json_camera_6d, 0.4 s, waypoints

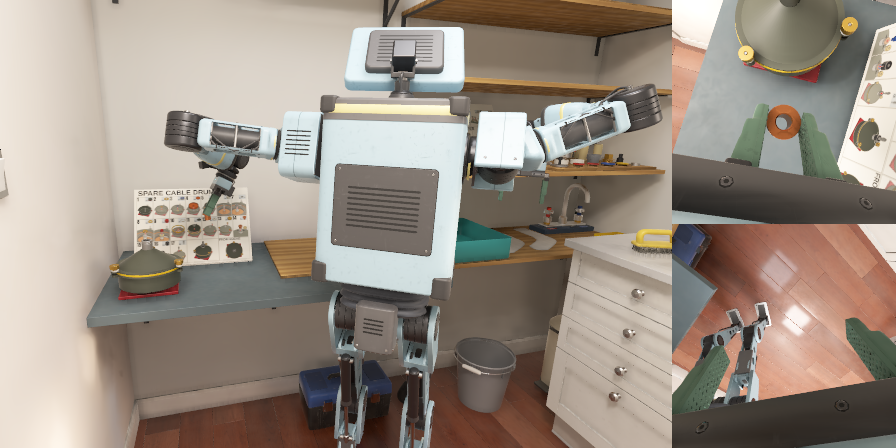R 591 -82 1336, -3 97 25, 95 10 -30, 110. L -430 -42 1400, -44 90 -8, -38 -11 92, 30. Base. Camera 1359, 3 -97 -25
{"right": {"position": [0.591, -0.082, 1.336], "rotation": [0.312, -0.231, 0.921, 0.950, 0.103, -0.296], "gripper": 0.110}, "left": {"position": [-0.430, -0.042, 1.400], "rotation": [-0.814, -0.429, -0.391, -0.383, -0.110, 0.917], "gripper": 0.030}, "base": [0.000, 0.000, 0.000]}

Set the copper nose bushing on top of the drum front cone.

{"right": {"position": [0.591, -0.083, 1.336], "rotation": [0.312, -0.231, 0.921, 0.950, 0.102, -0.296], "gripper": 0.110}, "left": {"position": [-0.559, -0.026, 1.324], "rotation": [-0.652, -0.479, -0.588, -0.558, -0.223, 0.799], "gripper": 0.017}, "base": [0.000, 0.000, 0.000]}
